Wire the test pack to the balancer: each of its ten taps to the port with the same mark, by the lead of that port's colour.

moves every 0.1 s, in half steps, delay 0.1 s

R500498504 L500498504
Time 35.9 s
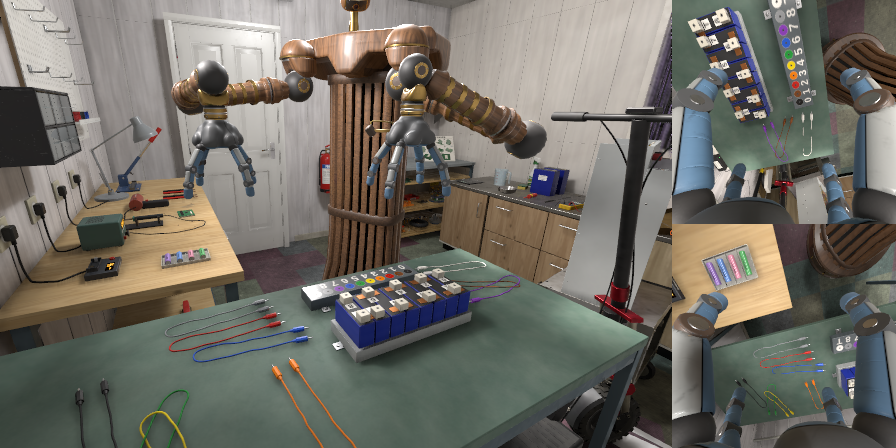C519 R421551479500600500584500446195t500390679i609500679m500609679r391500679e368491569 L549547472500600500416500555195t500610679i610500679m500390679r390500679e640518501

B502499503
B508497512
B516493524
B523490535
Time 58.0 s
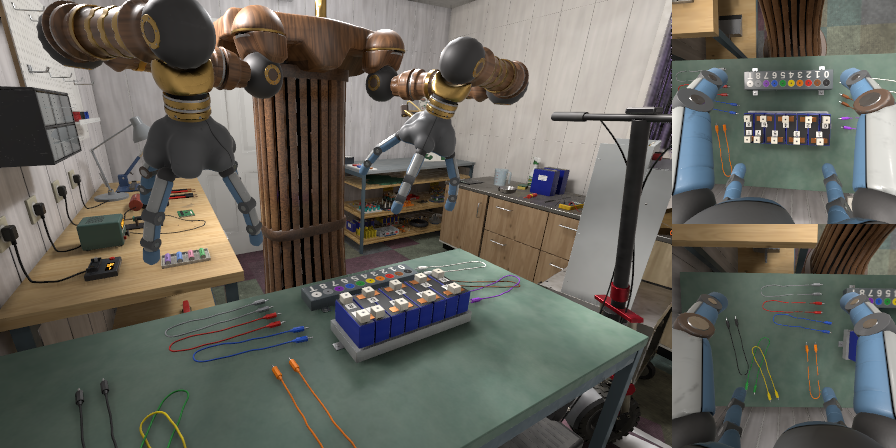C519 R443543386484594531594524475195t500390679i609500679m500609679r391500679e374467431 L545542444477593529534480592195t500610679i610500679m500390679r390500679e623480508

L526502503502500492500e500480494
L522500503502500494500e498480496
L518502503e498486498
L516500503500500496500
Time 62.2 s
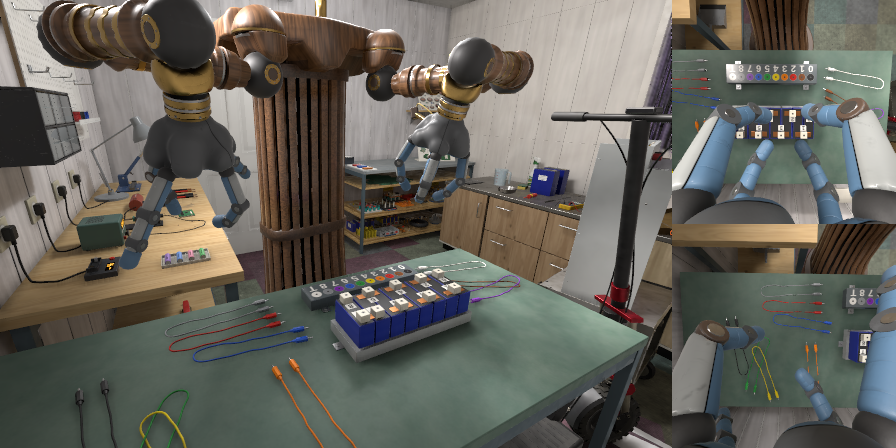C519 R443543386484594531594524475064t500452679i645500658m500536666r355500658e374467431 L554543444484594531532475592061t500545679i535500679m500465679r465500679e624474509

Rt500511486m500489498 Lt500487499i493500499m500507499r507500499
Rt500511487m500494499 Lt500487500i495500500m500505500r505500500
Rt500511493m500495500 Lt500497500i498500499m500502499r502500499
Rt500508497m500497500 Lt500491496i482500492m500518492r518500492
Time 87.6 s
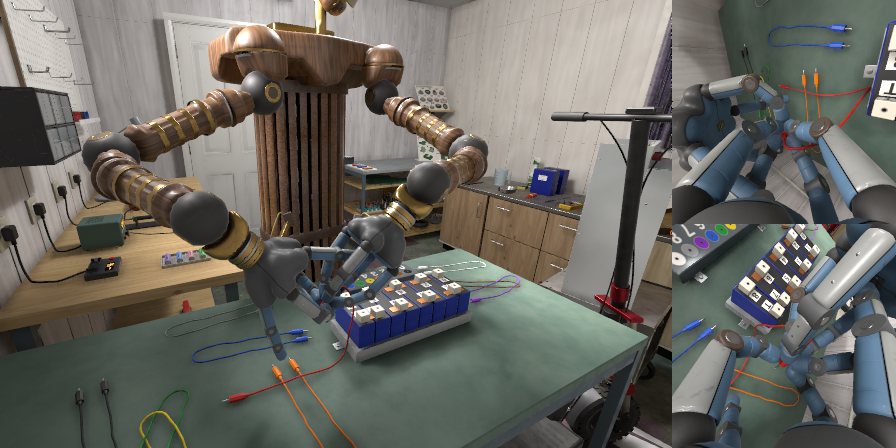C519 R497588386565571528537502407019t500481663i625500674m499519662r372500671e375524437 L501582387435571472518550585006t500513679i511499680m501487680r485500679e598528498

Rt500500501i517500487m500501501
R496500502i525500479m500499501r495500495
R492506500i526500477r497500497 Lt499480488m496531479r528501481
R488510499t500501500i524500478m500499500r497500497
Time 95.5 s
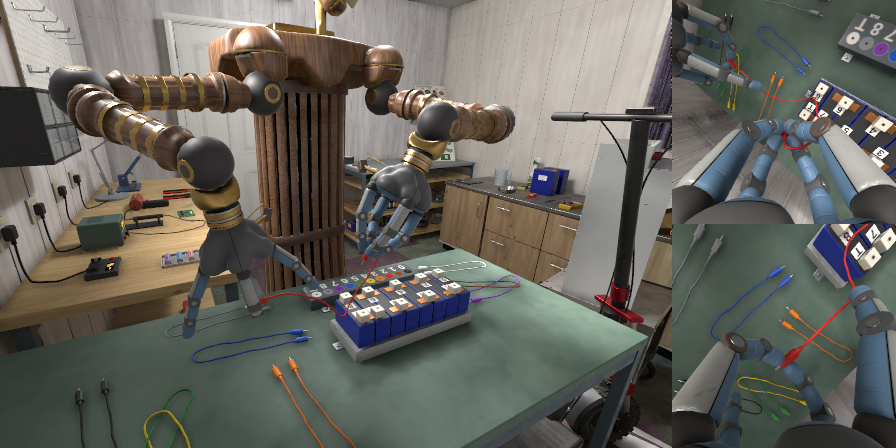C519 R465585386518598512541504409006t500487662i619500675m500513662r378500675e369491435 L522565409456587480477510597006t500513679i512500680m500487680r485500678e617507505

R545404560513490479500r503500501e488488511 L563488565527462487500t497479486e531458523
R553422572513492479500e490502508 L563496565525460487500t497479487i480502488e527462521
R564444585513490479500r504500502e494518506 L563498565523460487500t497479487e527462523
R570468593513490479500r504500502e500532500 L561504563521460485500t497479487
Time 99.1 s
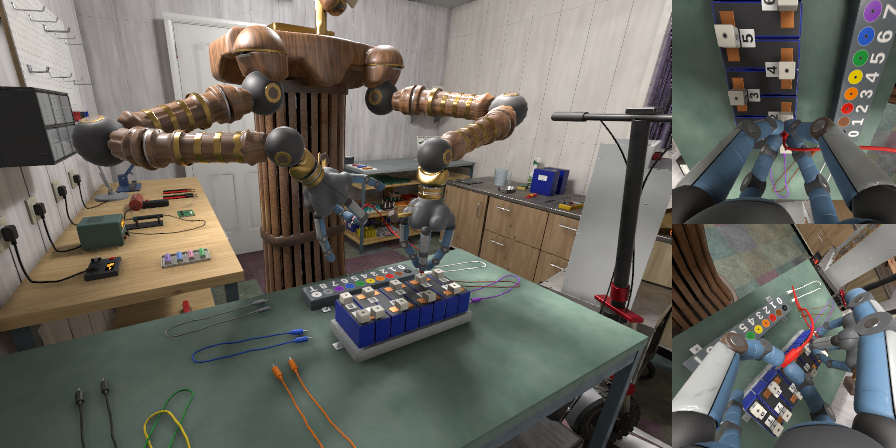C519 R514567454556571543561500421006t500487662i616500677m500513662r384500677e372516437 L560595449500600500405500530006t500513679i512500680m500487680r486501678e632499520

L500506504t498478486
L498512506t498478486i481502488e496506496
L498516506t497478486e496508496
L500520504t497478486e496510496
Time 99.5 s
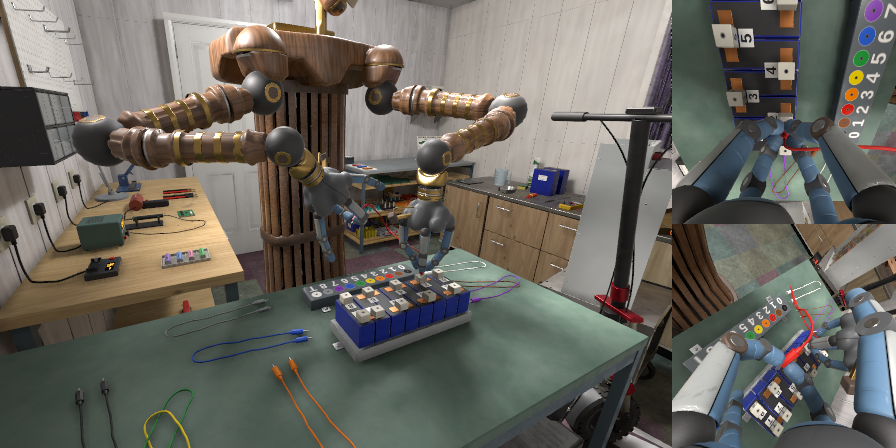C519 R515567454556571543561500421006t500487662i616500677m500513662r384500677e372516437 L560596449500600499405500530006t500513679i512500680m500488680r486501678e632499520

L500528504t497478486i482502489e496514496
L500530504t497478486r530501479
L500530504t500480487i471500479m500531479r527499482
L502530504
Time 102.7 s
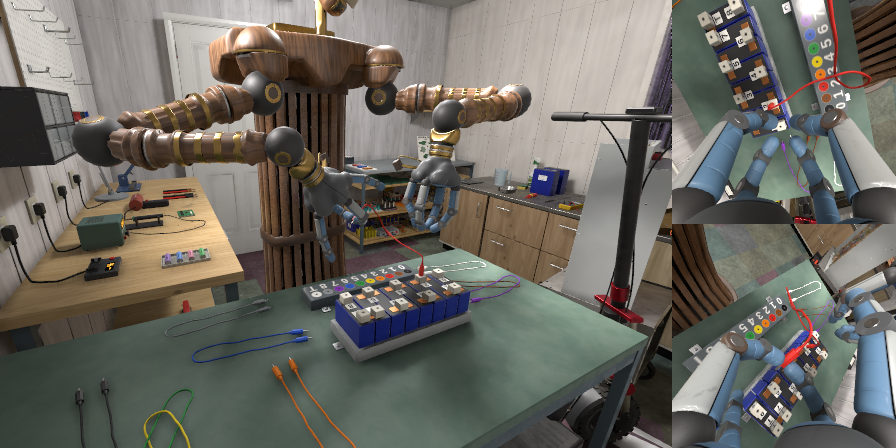C519 R515567454556571543561500421006t500487662i616500677m500513662r384500677e372516437 L563572463483597485425497566030t500525679i525499678m500475679r475500679e646491543

L518498575465556516500e537550656
R502500504 L518496575463554514500e524552661
R519506517 L517496571461550512500e509546660
R535514530 L517498567460548508500e495546648
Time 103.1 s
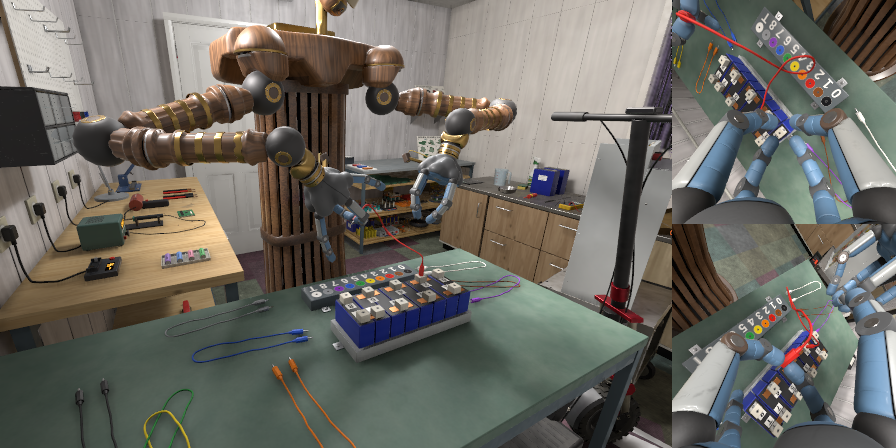C519 R515568454556571543561500420006t500487662i616500677m500513662r384500677e372516437 L566570479463588470458513590030t500525678i525499678m500475679r475500679e654500578

R552520542 L515498559462544506500e484548633
R562526549 L508500550462540506500e475550617
R564532551500500500500 L498504536464534504500e474548595
R560538547 L469512513472526501500e482548537
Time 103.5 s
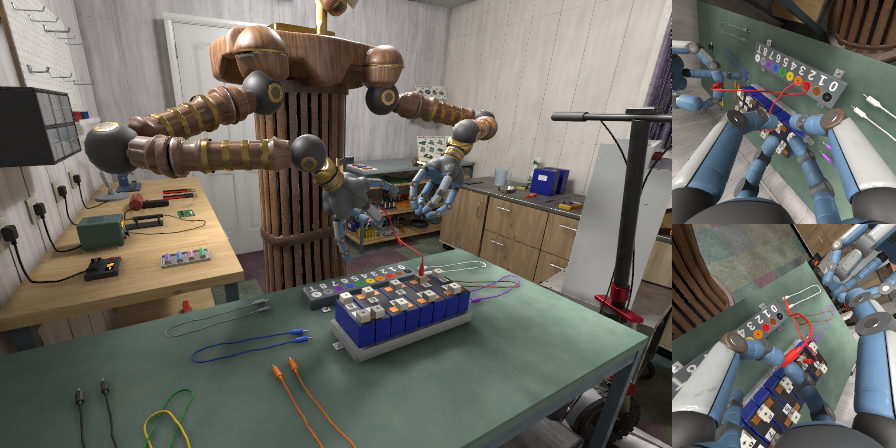C519 R527573464556571543561500421006t500487662i616500677m500513662r384500677e382520430 L567570490449576459486539591030t500525679i525499678m500475679r475500679e650511609

R554544544 L445518491482518501500e493546486
R548552538 L443520475492508500500e500538452
R548550536 L455516472498502500500e504526450
R546534536 L475506485
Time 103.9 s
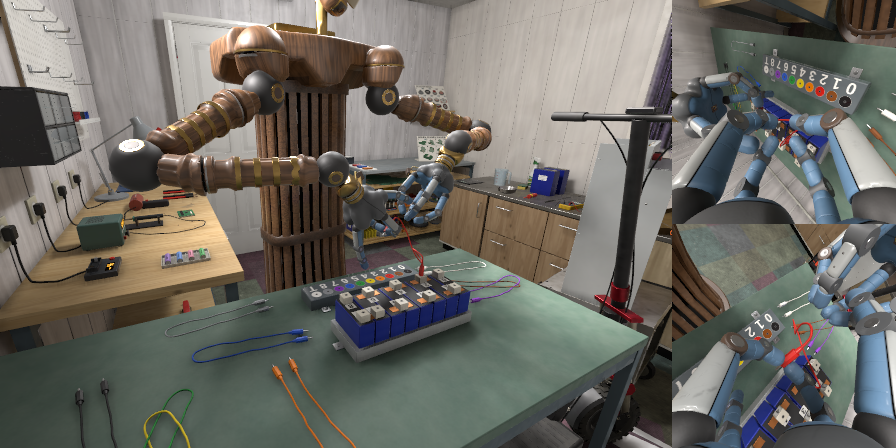C519 R540584473556571543561501421006t500487662i616500677m500513662r384500677e396528424 L557574487444570456496550586030t500525679i525499678m500475679r475500679e648520610

R544510536
R538484534
R531470529
R527466523
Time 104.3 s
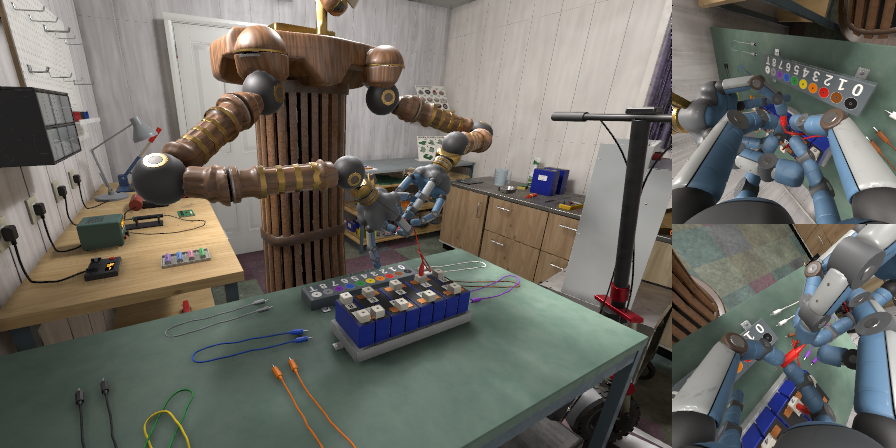C519 R549584481556571543561501421006t500487662i616500677m500513662r384500677e408534422 L556574486444570456496550586030t500525679i525499678m500475679r475500679e648522606

R523470517
R510482510
L498500500
R498498502
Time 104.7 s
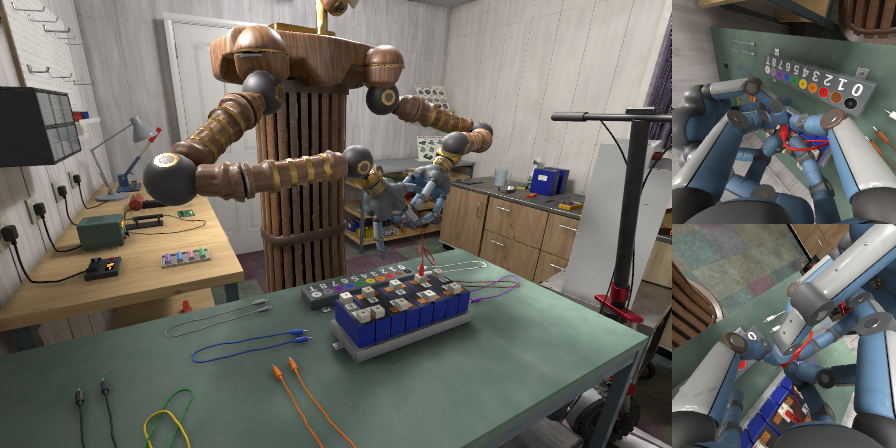C519 R553579484555571543561501421006t500487662i616500677m500513662r384500677e415534420 L556574486444570456496550586030t500525679i525499678m500475679r475500679e648522606

hold
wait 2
R496500500 L496498500
R494500500
hold
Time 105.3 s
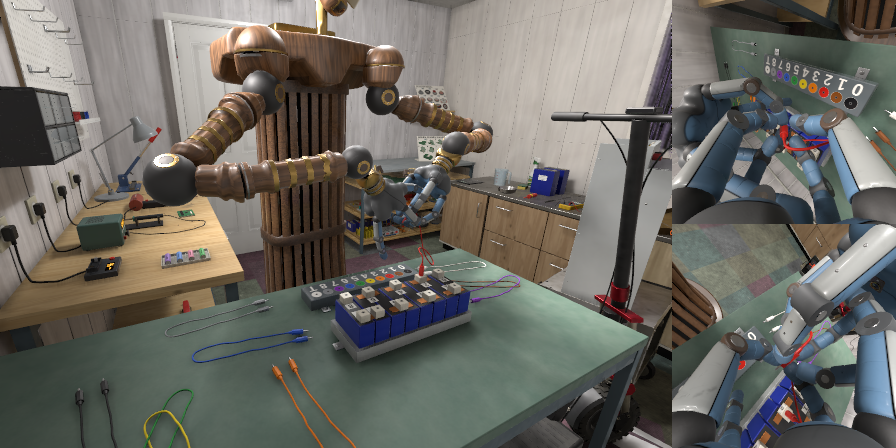C519 R553579484556571543561500421006t500487662i616500677m500513662r384500677e415534420 L556574486444570456496550586030t500525679i525499678m500475679r475500679e648522606

L498500500
hold
Lm500501500r501500500
Lt500496500i496501500m500505500r505500500
hold
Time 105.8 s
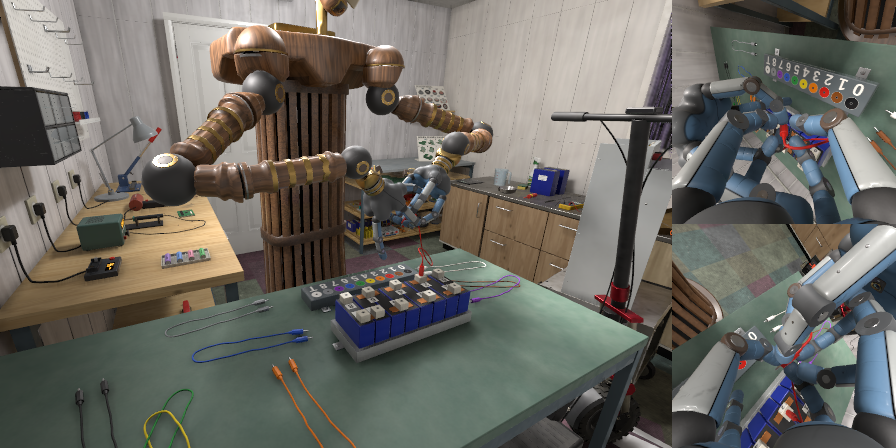C519 R553580484556571543561500421006t500487662i616500677m500513662r384500677e415534420 L555574486444570456496550586029t500525679i525499678m500476679r476500679e648522606

Lt500496500i496500500m500505500r505500500
Lt500496500i495500500m500506499r505500500
Lt500496500i495500500m500506499r505500500
Lt500496500i495500500m500506499r505500500
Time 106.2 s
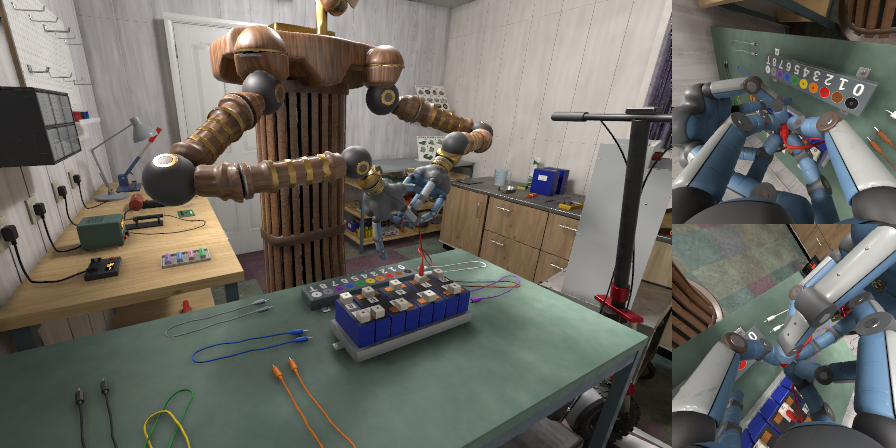C519 R553580484556571543561500421006t500487662i616500677m500513662r384500677e415534420 L555574486444570456496550586019t500519679i520500679m500480679r481500679e648522606

Lt500496501i494500500m500506500r505500500
Lt500496501i494500500m500506500r506500500
Lt500495500i493500499m500506499r501500499
Lt500500499i492500499m500508499
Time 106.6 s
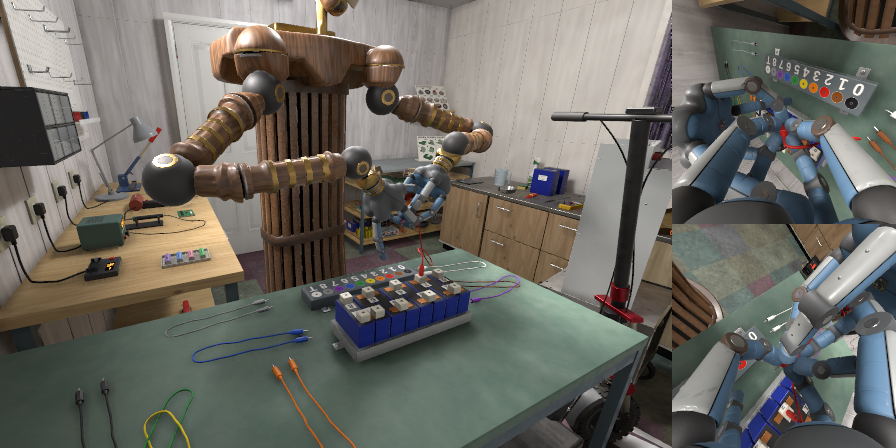C519 R553580484556571543561500421006t500487662i616500677m500513662r384500677e415534420 L556574486444570456496550586011t500515680i516500680m500485680r485500680e648522606

Lt500500499i492500499m500503499
Lt500492496i490501494m500511494r511500495
Lt500484492i481500487m500520487r522499489
Lt500478487i472501479m500529479r531499481
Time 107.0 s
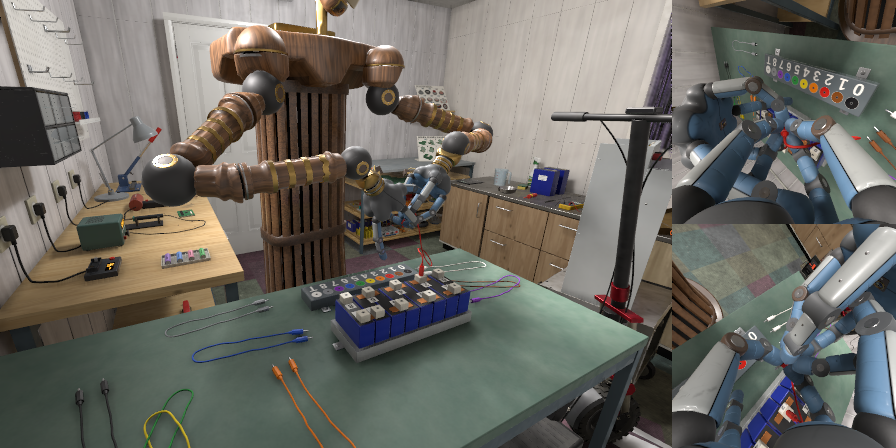C519 R553580484556571543561500421006t500487663i616500677m500513663r384500677e415534420 L556574486444570456496550586008t500514679i513500681m500487680r485500679e648522606

Lm499530479r530500481
hold
Lr528501481
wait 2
Rt500509493m501486489
Rt500504497m500493496
Rt500499500m500500501
Rt500499500m500501500
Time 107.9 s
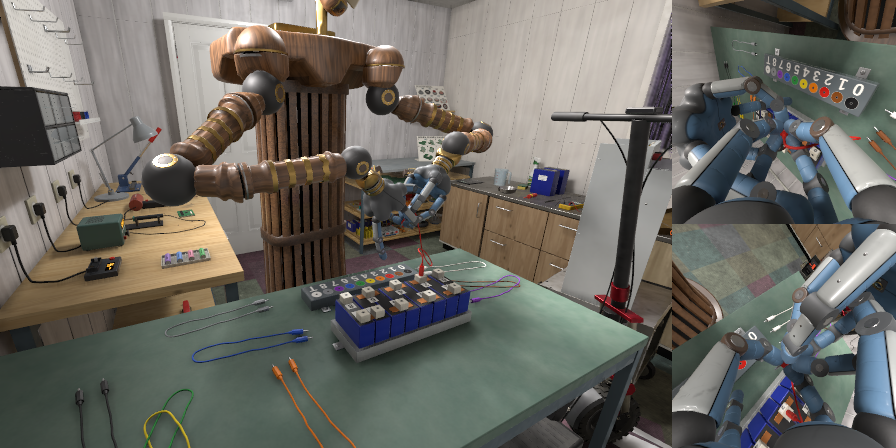C519 R553580484556571543561500421006t500487663i616500677m500513663r384500677e415534420 L556574486444570456496550586006t500513679i513499679m501487680r487500679e648522606

Rt500499499m500502499
Rt500498499m500502499
Rt500496499m500504499
Rt500492500i515500492m501508500r485500492 Lm497529479
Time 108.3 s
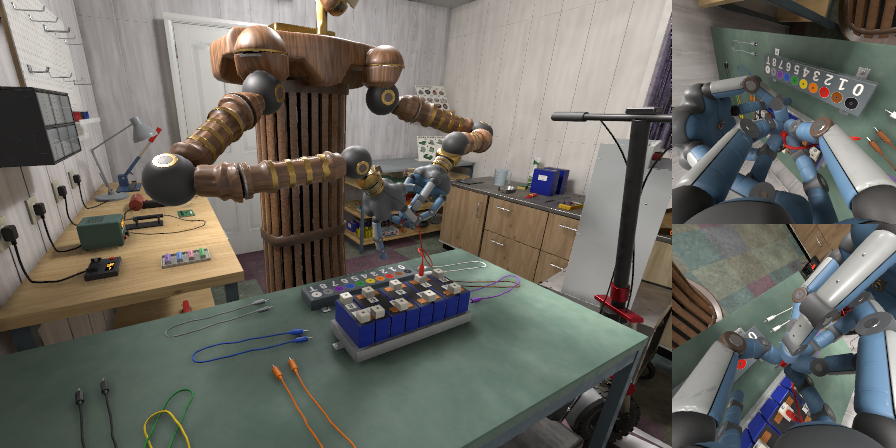C519 R553580484556571543561500421011t500485663i616500677m499515663r384500677e415534420 L556574486444570456496550586006t500513679i513499679m501487680r487500679e648522606

Rt500492500i520500489m501508500r481500490
Rt500496500i522500486r481500489
Rt500500501i519500487m500501500r486500490
R496502498t500502500i519500486r491500493
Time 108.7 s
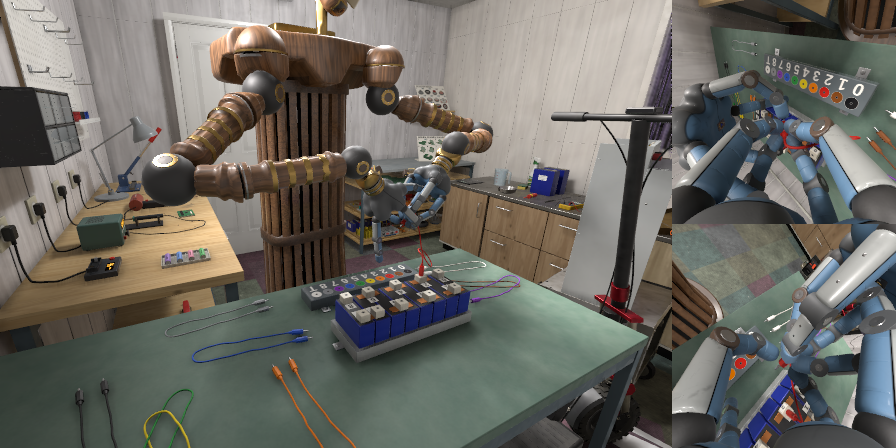C519 R552580484556571543561500421027t500477663i627500671m500523662r367500668e415534420 L556574486444570456496550586006t500513679i513499679m501487679r487500679e648522606

R492506496t500501500i520500485r491500493
R488510495i519501484r493500494
R484512493i521501482e478498507
R475520485
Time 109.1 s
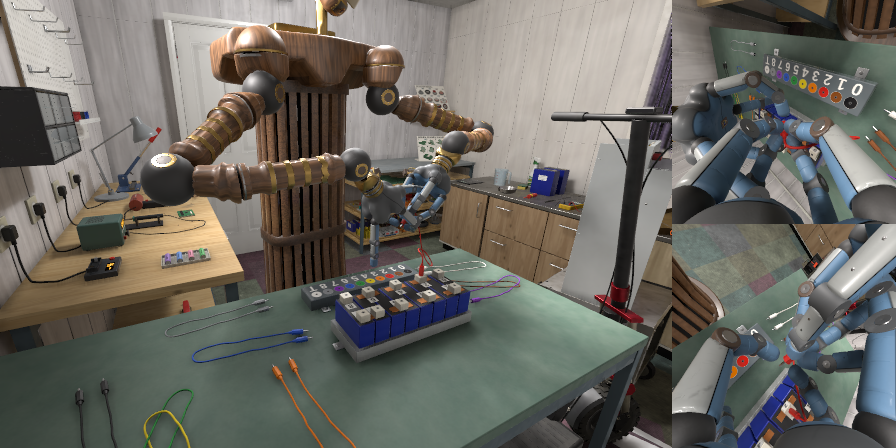C519 R551582483555572543561500421024t500478663i637500665m500522662r356500660e413534420 L556574486444571457496550587006t500513679i513499679m501487679r487500679e648521605

R465532476i515500486r497500497
R450514466i507500493 L494504500496506494500
R438478459i496500505 L492510500493516482500
R432448453i492500509r496500496 L488518499491528472500
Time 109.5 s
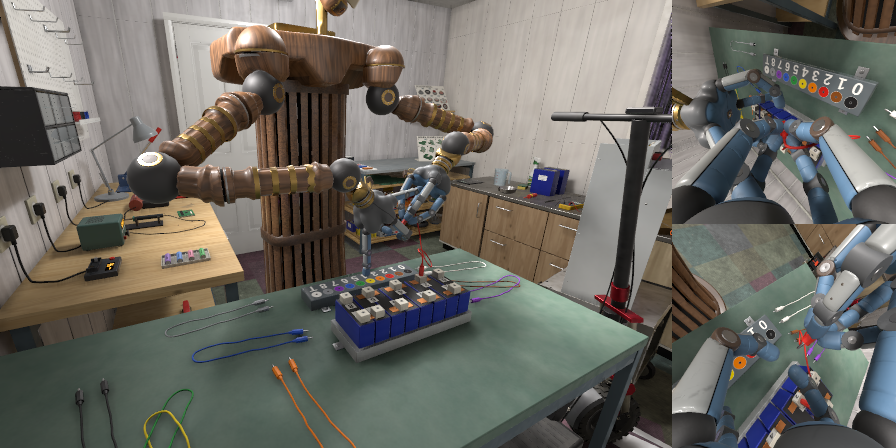C519 R544586477556571543561500421024t500478663i655500648m500522662r357500660e403533424 L555575486445571457499551586006t500513679i513499679m500487679r487500679e648522605

R432434451i492500508e431438513 L484524497486538463500
R425438447496498508500e438422507 L484528497486544459500
R417452442489498517500e450408502 L484528497488548459500t499480488i473503481m496529480r528502481
R411470438481500525500i502500498e460400500 L484528495492550460500
